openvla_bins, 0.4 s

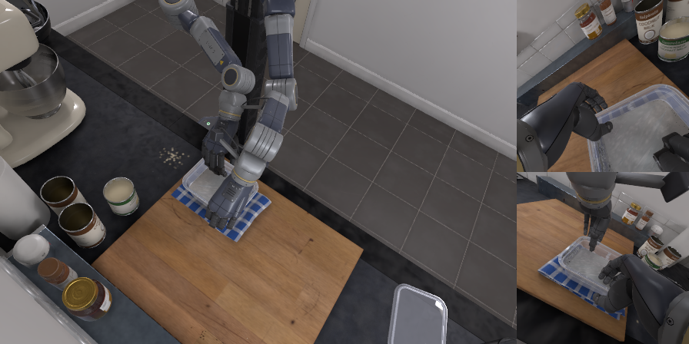R -85 -15 914, 5 71 70, -51 62 -59, 29, tips 15 25 124, 21 71 125, 5 67 125, -12 65 121, -27 67 109. L -99 100 838, -18 44 88, 53 -71 47, 27, tips 15 -24 124, 21 -67 125, 3 -66 125, -12 -64 121, -28 -67 109. Camera 1754, 12 -54 -83

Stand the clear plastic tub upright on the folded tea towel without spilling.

128 128 128 128 128 128 87 128 128 128 128 125 129 128 128 128 128 129 128 128 129 128 128 128 128 128 128 128 86 128 127 128 128 127 128 129 127 128 128 126 128 128 127 128
